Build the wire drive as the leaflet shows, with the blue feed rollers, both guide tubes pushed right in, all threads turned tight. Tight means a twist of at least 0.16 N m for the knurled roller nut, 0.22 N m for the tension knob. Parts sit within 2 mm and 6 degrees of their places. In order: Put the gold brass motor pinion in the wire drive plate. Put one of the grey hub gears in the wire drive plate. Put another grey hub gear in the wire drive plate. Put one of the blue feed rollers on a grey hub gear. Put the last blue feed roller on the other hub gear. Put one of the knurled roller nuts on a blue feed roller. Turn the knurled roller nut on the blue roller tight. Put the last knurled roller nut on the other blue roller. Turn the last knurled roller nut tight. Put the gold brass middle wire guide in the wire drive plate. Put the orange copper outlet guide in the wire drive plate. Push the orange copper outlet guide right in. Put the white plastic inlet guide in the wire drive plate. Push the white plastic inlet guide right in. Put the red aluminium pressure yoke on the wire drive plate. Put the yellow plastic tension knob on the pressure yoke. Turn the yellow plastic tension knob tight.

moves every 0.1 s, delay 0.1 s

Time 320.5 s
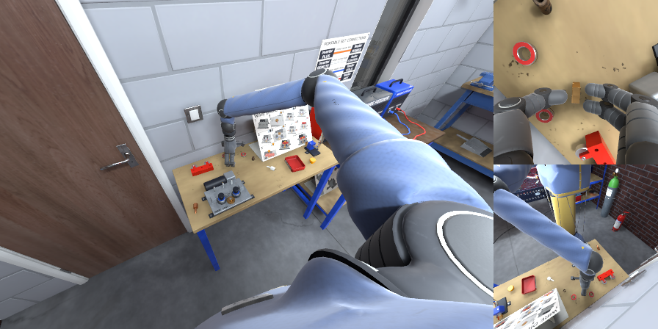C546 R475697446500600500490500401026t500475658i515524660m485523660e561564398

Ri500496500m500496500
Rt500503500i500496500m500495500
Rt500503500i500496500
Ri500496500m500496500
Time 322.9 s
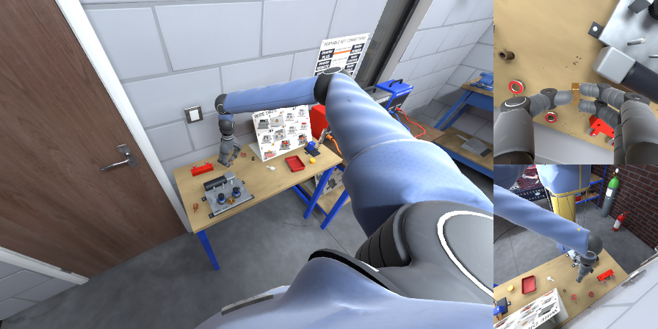C546 R474683430500600501429500430008t500484658i515514659m485514660e573562396

R499490466500539500500
R499493465499539500500
R498495465499539500500e506509498
R499497465500539500500e503506499
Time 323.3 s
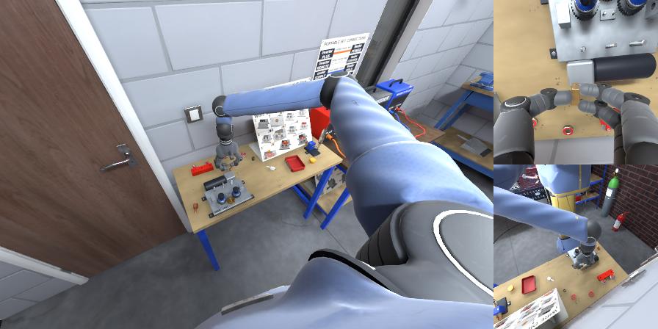C546 R474680417499600502404500473008t500484658i515514659m485514660e576565396

R498497465500538500500e502507499
R499497465500538500500e501498500
R499498465500538500500e498493501
R499499465500538500500e501500500
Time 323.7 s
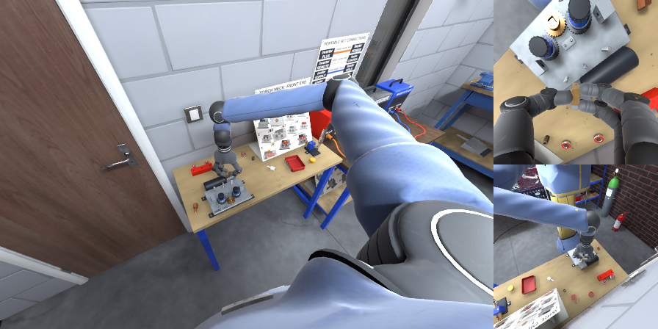C546 R474679403500600502404499529008t500484658i515514659m485514660e577566395

R500500466499536501500e497492501
R500500470500533501500e494480502
R499503474500528500500e493485503
R499507479499523500500e497499501
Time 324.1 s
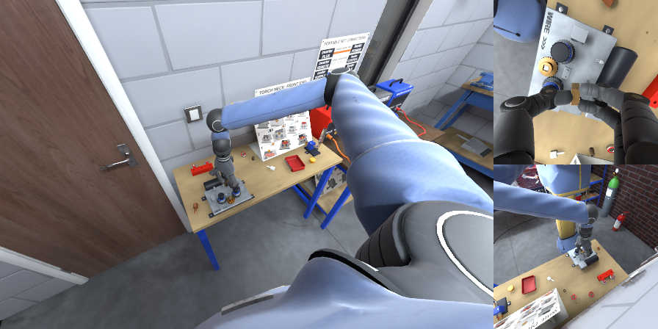C546 R474680389500600502432498573008t500484658i515514659m485514660e575561396

R501510486499515500500
R500507494500507500500
R500507496500502500500
hold
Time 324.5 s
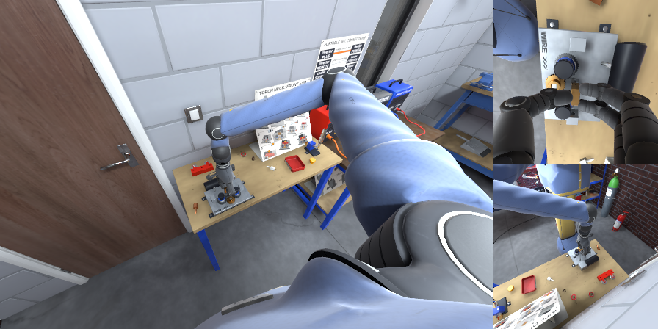C546 R474684383501600502452499587008t500484658i515514659m485514660e574562397

hold
hold
R500499498500501501500
R500501498
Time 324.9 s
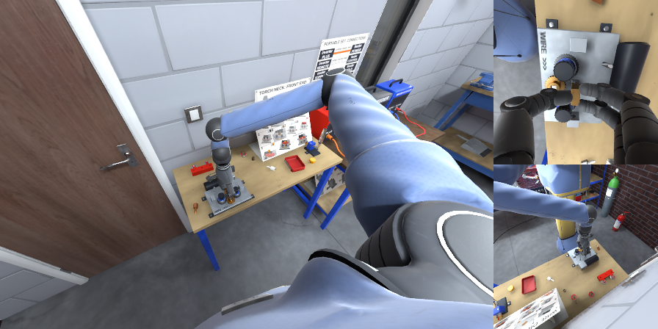C546 R474684383500600502452499588008t500484658i515514659m485514660e574562397

R500502499
R500503499
R500504499
R499504499
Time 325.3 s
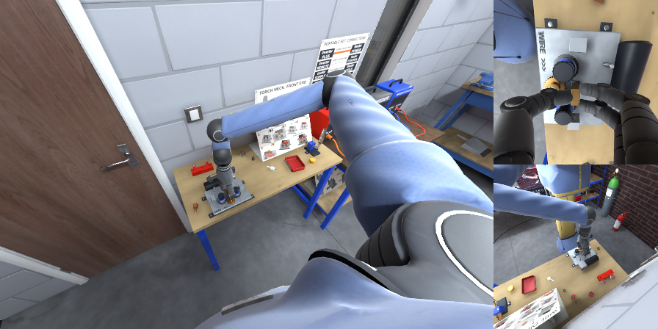C546 R474686383500600501453499588008t500484658i515514659m485514660e574563396

R499504499
R500503499
R500502499
Ri500489494m500488493
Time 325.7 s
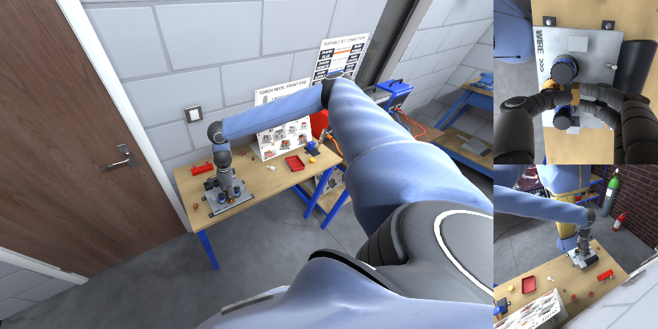C546 R474688383500600501452499588008t500484658i515514659m485514660e574565396

R499501498
R499501498
hold
hold
